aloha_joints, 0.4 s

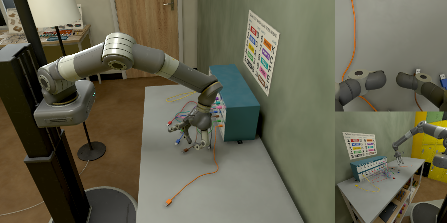R joints 35 62 43 84 155 -86 102, 610 -120 110, -28 -14 -95, -58 81 5, 13, tips 0 -19 158, 30 122 159, 0 17 160, -30 125 157. Torso joints 889. Base. Camera 510 -1015 893, 0 83 -55, 100 -4 -5
[0.606, 1.079, 0.751, 1.457, 2.714, -1.498, 1.777, 0.09, 0.000, -0.019, 0.158, 0.030, 0.122, 0.159, 0.000, 0.017, 0.160, -0.030, 0.125, 0.157, 0.889, 0.000, 0.000, 0.000]

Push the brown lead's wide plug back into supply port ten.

[0.506, 1.187, 0.865, 1.359, 2.728, -1.665, 2.056, 0.09, 0.000, -0.019, 0.158, 0.030, 0.125, 0.156, 0.000, 0.017, 0.160, -0.030, 0.125, 0.157, 0.889, 0.000, 0.000, 0.000]
